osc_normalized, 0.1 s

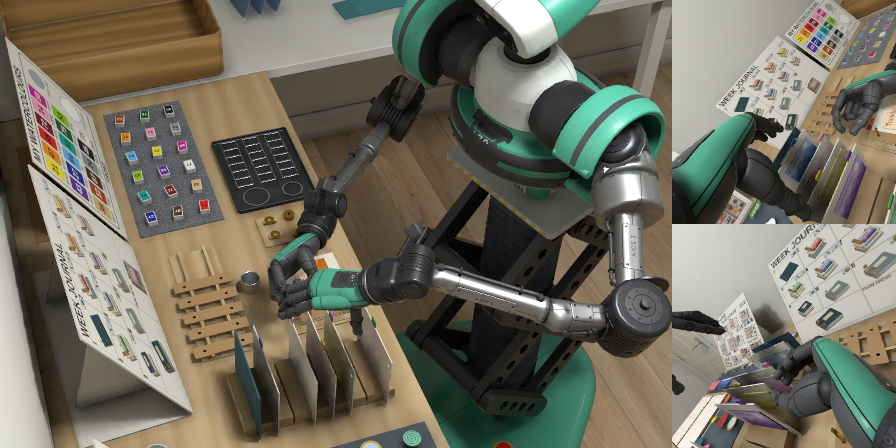R 495 -26 107, 32 92 -21, 95 -32 3, 11, tips 15 34 125, 24 60 125, 6 60 125, -10 40 66, -22 39 60. L 539 90 206, 12 -19 -98, -56 80 -22, 96, tips 15 12 123, 21 -106 124, 4 -106 125, -13 -107 122, -28 -104 102. Base. Camera 1242 1022 1553, -44 -56 -70, -79 61 1

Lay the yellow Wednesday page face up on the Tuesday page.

[0.008, 0.041, -0.003, 0.000, 0.000, 0.000, 0.76, 0.000, 0.000, 0.000, 0.000, 0.000, 0.000, 0.000, 0.000, 0.000, 0.000, 0.000, 0.000, 0.000, 0.000, 0.000, 0.000, 0.000, 0.000, 0.000, 0.000, 0.000, -1.00, 0.000, 0.000, 0.000, 0.000, 0.000, 0.000, 0.000, 0.000, 0.000, 0.000, 0.000, 0.000, 0.000, 0.000, 0.000, 0.000, 0.000, 0.000]
